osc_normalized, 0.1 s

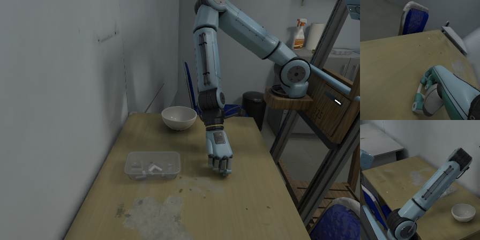R 545 313 -5, 0 0 -100, -25 97 0, 15, tips 17 25 106, 17 67 106, 6 44 71, -10 41 63, -21 39 56. Camera 660 990 524, 3 -89 -45, -100 -5 2

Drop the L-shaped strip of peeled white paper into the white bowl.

[0.000, 0.000, 0.025, 0.000, 0.000, 0.000, 0.76, 0.000, 0.000, 0.000, 0.000, 0.000, 0.000, 0.000, 0.000, 0.000, 0.000, 0.000, 0.000, 0.000, 0.000, 0.000]
